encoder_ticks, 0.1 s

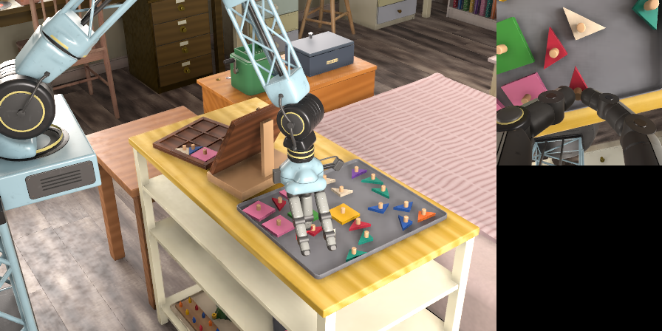R joints 8 45 -20 115 34 26 48, 590 -241 72, 1 0 -100, -20 -98 0, 6, tips 0 -17 177, 30 126 156, 0 12 180, -30 126 156. Torso joints 575. Base. Camera -34 -1352 983, 35 79 -51, 90 -43 -4
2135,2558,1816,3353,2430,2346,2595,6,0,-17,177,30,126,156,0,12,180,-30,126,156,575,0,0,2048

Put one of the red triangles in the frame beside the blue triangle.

2077,2543,1784,3329,2413,2392,2651,0,0,-10,174,30,128,154,0,0,175,-30,128,153,575,0,0,2048
